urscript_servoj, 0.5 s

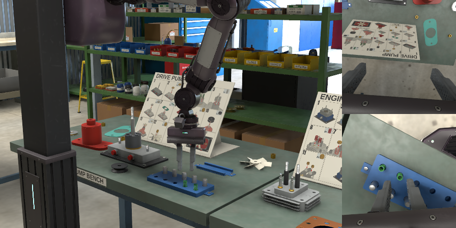R joints 58 80 -126 119 -35 -33 84, 150 -351 76, -12 -7 -99, -52 85 0, 26. L joints 141 14 -125 87 -75 49 154, 504 89 550, 0 0 -100, 0 100 0, 110. Torso joints 921. Base. Camera -908 -1270 574, 71 66 -23, 68 -74 -1
servoj([1.0079, 1.4025, -2.2001, 2.0688, -0.6141, -0.5706, 1.4625]) # right
rq_move(195) # right
servoj([2.4551, 0.2510, -2.1818, 1.5234, -1.3053, 0.8593, 2.6885]) # left
rq_move(0) # left
set_torso([0.921])
set_base([0.000, 0.000, 0.0000])

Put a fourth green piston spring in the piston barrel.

servoj([0.9283, 1.3566, -2.1514, 2.0155, -0.5786, -0.5650, 1.4575]) # right
servoj([2.4555, 0.2495, -2.1822, 1.5216, -1.3059, 0.8606, 2.6875]) # left
set_base([0.000, 0.000, 0.0002])
